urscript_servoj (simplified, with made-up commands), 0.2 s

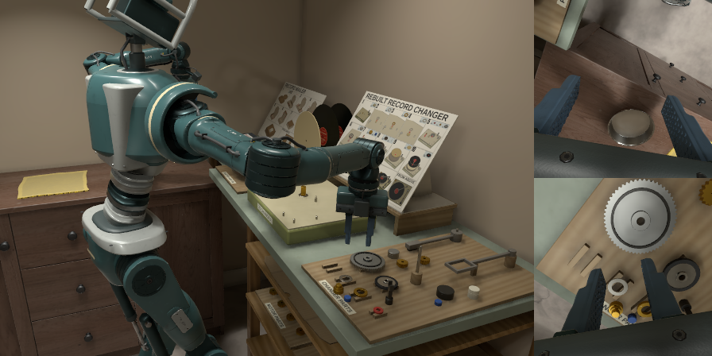R joints 105 96 -112 109 -94 83 -28, 331 -492 94, 0 0 -100, 66 -76 0, 36. L joints 146 81 -125 129 -71 101 -43, 308 330 252, 0 0 -100, -100 1 0, 80. Torso joints 445. Base. Camera -397 -1093 583, 57 75 -35, 80 -60 1
right: servoj([1.8297, 1.6786, -1.9630, 1.8961, -1.6416, 1.4552, -0.4872])
right: rq_move(172)
left: servoj([2.5517, 1.4141, -2.1875, 2.2548, -1.2393, 1.7592, -0.7498])
left: rq_move(70)
set_torso([0.445])
set_base([0.000, 0.000, 0.0000])

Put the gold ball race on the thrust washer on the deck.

right: servoj([1.9043, 1.8297, -1.9922, 1.8704, -1.6816, 1.5053, -0.5648])
left: servoj([2.5496, 1.4150, -2.1893, 2.2567, -1.2431, 1.7566, -0.7494])
set_torso([0.446])
